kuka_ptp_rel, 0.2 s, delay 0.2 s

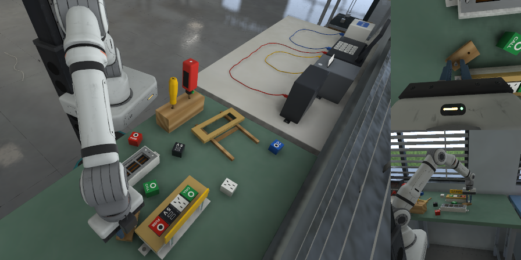R joints 48 40 84 0 57 -35, 473 -452 30, 0 1 -100, 23 97 1, 20. Torso joints 372. Camera 690 -591 631, -25 64 -72, 90 43 7

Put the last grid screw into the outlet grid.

GRIP(0.0)
